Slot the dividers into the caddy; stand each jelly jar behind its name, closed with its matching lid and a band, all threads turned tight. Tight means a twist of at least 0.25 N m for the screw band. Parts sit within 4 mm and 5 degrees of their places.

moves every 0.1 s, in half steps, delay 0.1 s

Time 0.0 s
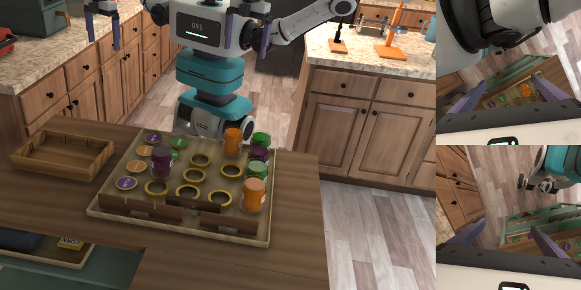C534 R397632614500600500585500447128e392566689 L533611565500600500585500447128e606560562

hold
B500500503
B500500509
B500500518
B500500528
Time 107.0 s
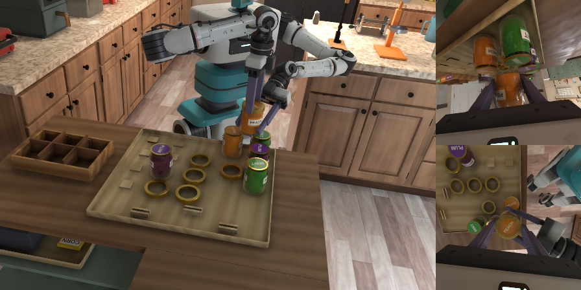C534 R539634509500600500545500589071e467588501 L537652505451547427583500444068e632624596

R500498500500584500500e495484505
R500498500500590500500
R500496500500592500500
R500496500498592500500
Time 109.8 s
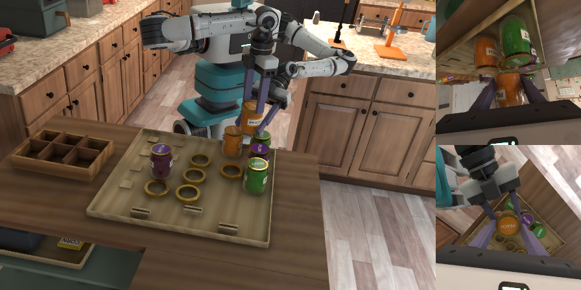C534 R539635509500600499543500410071e465580503 L536652505450547428582500443068e632624597

hold
R500498500
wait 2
L502498500500496500527
L502498502
hold
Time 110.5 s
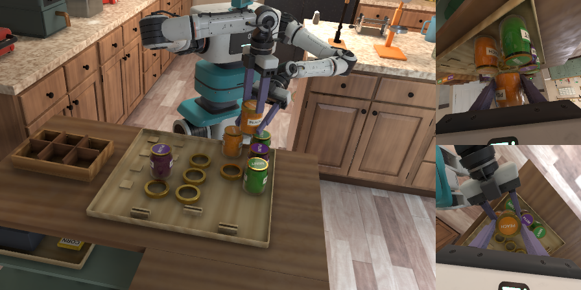C534 R539634509500600500543500410071e465580503 L536652505450547427582500443074e632624597

hold
hold
hold
hold
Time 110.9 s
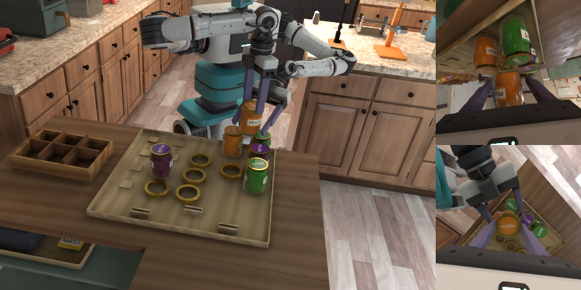C534 R539635509500600500542500409071e465580503 L537652505451547427583500444095e632625597

hold
L511500518
R498496500500498500500 L525498536
R492488499501496496500 L538496556
R475480498501494492500 L542494566
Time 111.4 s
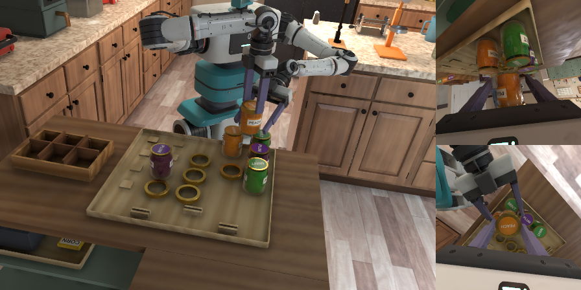C534 R538634509500600500543500410071e464581504 L540651511451547426583500444095e637625604

R435486491499482484500e405526517 L534494555
R396500484496470478500e356552536 L523496539
R369506483492464477500e338574559 L509498519
R363506484489462482500
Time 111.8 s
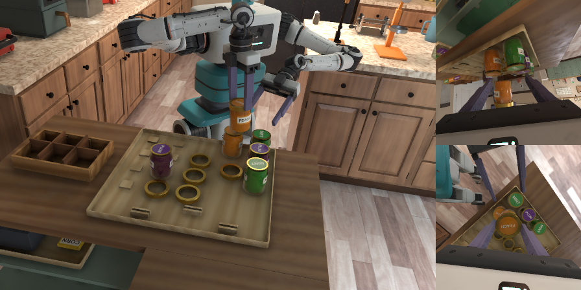C534 R521633506515599499557490418071e435592512 L548650521451547426583500444095e643624613

R371506484487460494500
R377506483487460504500
R381504483485460509500
R381504483484460511500
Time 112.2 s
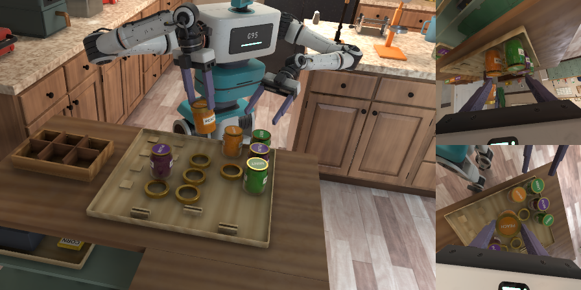C534 R493635503520598494578480441071e415606530 L548650521451547427583500444095e643624613

R383504484486460513500e465550557
R387504484488462512500e471540556
R389504479490462514500e465516567
R385504480491460516500e466496573
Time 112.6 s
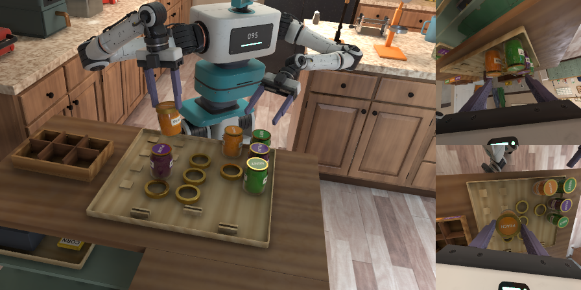C534 R467636500515598489593482469071e407615544 L548650521451547427583500444095e643624613

R383502480491460516500e471484574
R382502478493460516500e475472574
R382502476495460515500e480456569
R382502476497460515500e487444561 Le500502500
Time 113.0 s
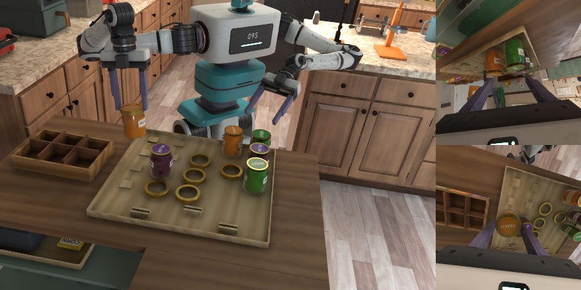C534 R441638495508599487600492500071e401609561 L548650521451547427583500444095e643624613

R382502476497458515500e495434550
R384504474499458514500e501430538
R381502472499460514500e505440517
R383502472500460514500
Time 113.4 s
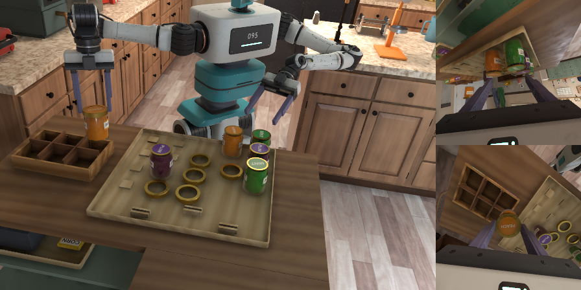C534 R415639491502599487595502532071e401595570 L548650521451547427583500444095e643624613

R396506474502464512500
R413512477506470509500
R444520480509482506500
R477528484513492502500
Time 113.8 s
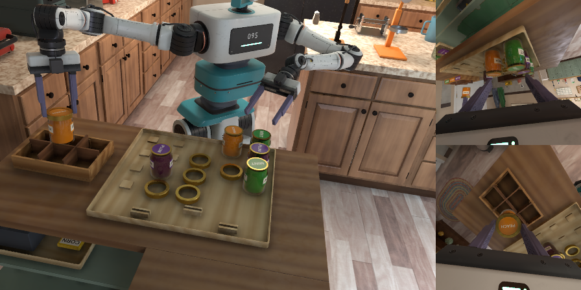C534 R393641486499600491584506554071e402594563 L547650521451547427583500444095e643624613

R496522491508498501500
hold
R500498500
R500496500
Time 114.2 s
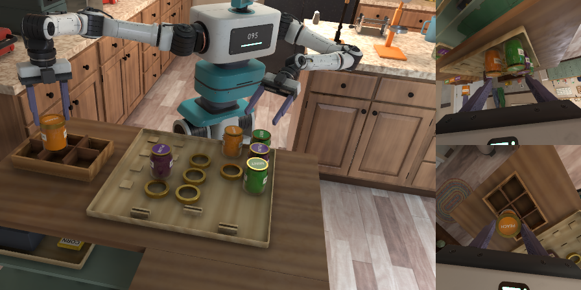C534 R392645484498600495583504556071e403595560 L548650521451547427583500444095e643624613

hold
hold
hold
R502496500
hold
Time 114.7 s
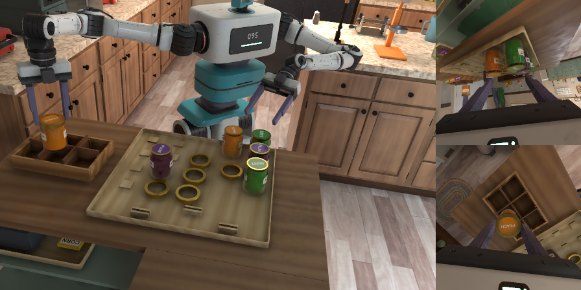C534 R392645484499600495583504556071e403595560 L548650521451547427583500444095e643624613

hold
hold
R503508495506500499500
R506522489509500496500
R504532489
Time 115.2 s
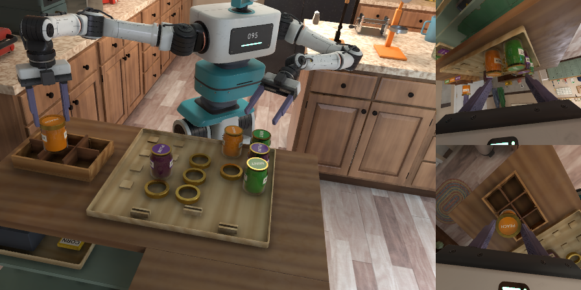C534 R392648483500600500583500556071e403595556 L548650521451547427583500444095e643624613

R501538496
R500538502
R500536502
R500532502
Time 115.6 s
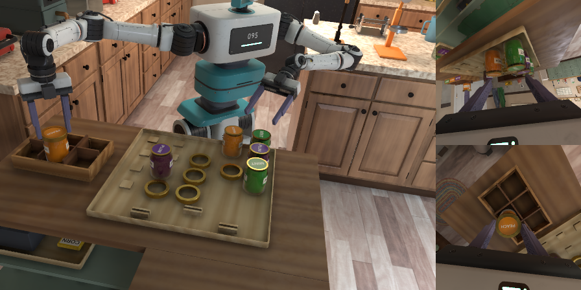C534 R392657482500600499583500556071e403596557 L548650521451547427583500444095e643624613

R500524502
R500514500
R500506500
R502502500
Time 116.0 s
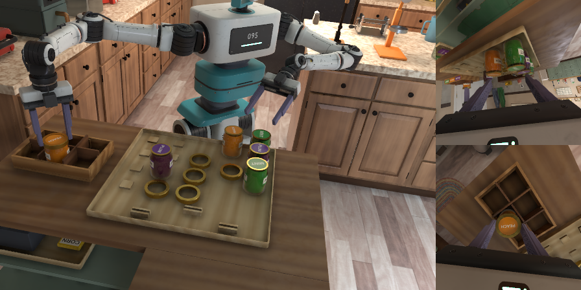C534 R392661482500600500583500556071e403597557 L548650521451547427583500444095e643624613

hold
hold
R500502500500500500510
R500502500500500500509
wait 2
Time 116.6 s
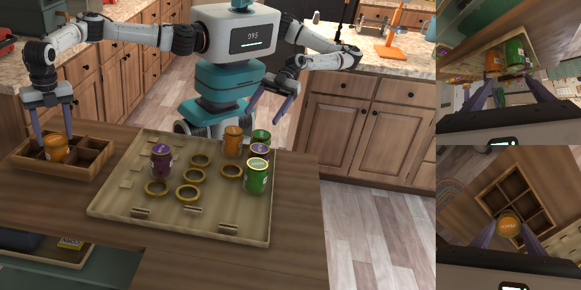C534 R392661482500600500583500556074e403597557 L548650521451547427583500444095e643624613

hold
hold
hold
hold
R504482499500498500505
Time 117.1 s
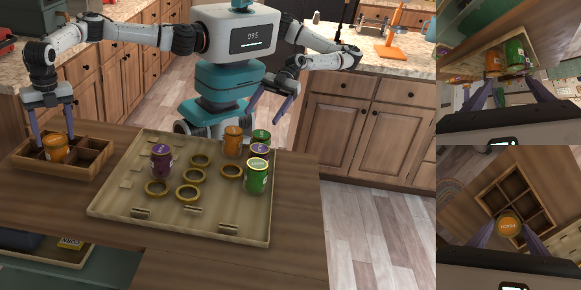C534 R392662482500600500583500556080e403597557 L548650521451547427583500444095e643624613

R512470498500492500500
R537480491502470500500
R564498482502448500500
R585510477500430500500
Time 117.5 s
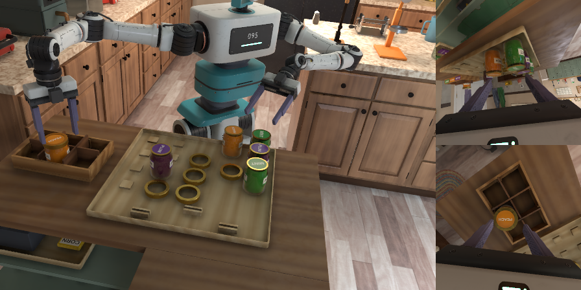C534 R400658480500600500568500573085e403597555 L548650521451547427583500444095e643624613

R599516476500418500500
R603516475500414500500
R605516473500414500500
R605516471500414500500
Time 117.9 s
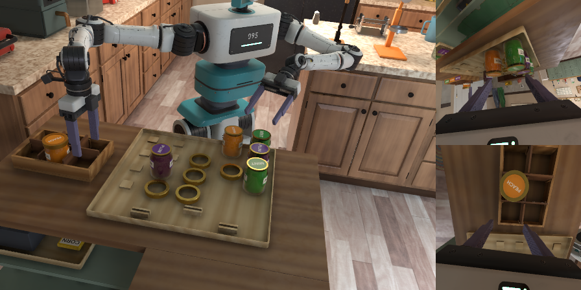C534 R423661474499600500509500600085e406599547 L548650521451547427583500444095e643624613

R605516473500414498500
R605516473500416498500
R605516473500416498500
R605516473500414500500
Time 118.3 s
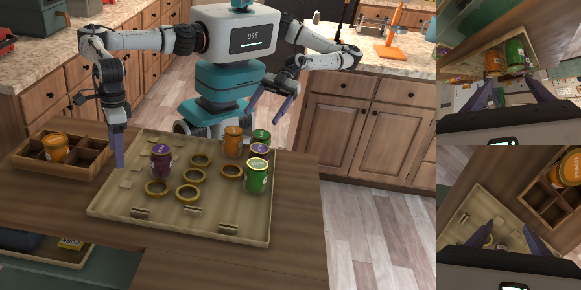C534 R447665468500600500446500584085e412603534 L548650521451547427583500444095e643624613

R603516473500414500500
R603516473500414498500
R605516473500416498500
R605516473498416498500e560520440
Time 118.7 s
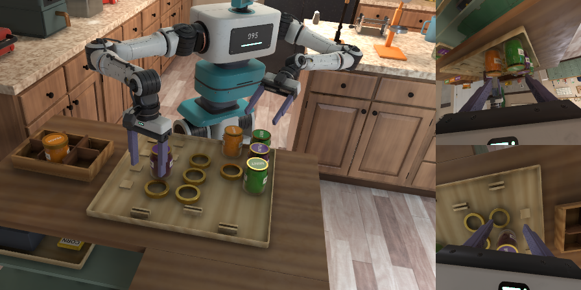C534 R470668462500600501405500532085e424609520 L548650521451547427583500444095e643624613

R603516473498416498500e565514446
R593512475498422500500
R580514482500434500500
R550518487500458498500
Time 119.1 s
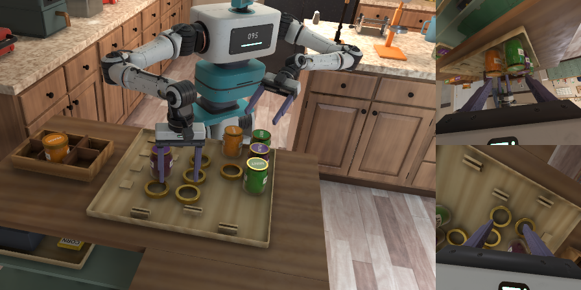C534 R491672456499600501404500474085e438613509 L548650521451547427583500444095e643624613

R523520494498480498500
R508514499
R502504500500498500500
hold
